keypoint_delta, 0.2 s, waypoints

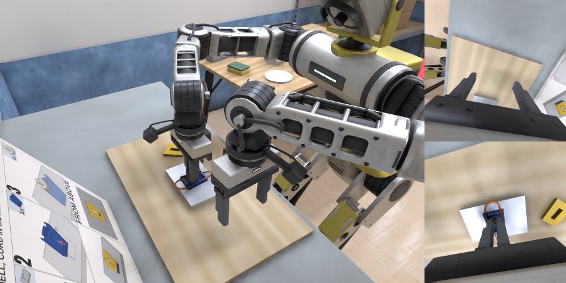R -51 506 552, 0 100 0, -51 0 86, 8. L 54 436 388, 0 100 0, -82 0 -58, 80. Base. Camera 555, 0 60 80, 100 1 0

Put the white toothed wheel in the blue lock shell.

R500501500507500488492500512 L499500500502501499501500500 B501500500
